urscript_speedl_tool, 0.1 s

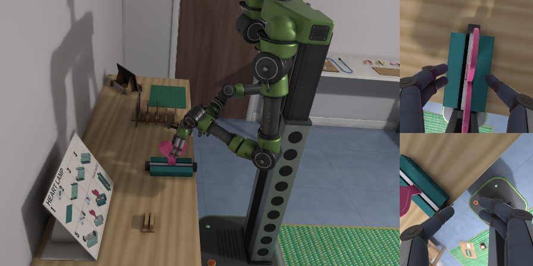R 114 966 1563, -25 95 -18, 58 29 76, 39, tips 0 -28 145, 12 28 147, -12 28 147. L -29 980 1413, -34 93 -12, -12 8 99, 59, tips 0 39 145, 12 -37 146, -12 -37 146. Base. Camera 1098, 5 53 85, 100 -10 0

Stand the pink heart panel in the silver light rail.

speedl(in_tool([0.000, 0.000, 0.000, 0.00, 0.00, 0.00]), a=5) # right
rq_move(175) # right
set_thumb([0.000, 0.000, 0.000]) # right
set_index([0.000, 0.000, 0.000]) # right
set_middle([0.000, 0.000, 0.000]) # right
speedl(in_tool([0.009, -0.001, -0.022, 0.00, 0.00, 0.00]), a=5) # left
rq_move(134) # left
set_thumb([0.000, 0.000, 0.000]) # left
set_index([0.000, 0.000, 0.000]) # left
set_middle([0.000, 0.000, 0.000]) # left
set_base([0.000, 0.000, 0.00])
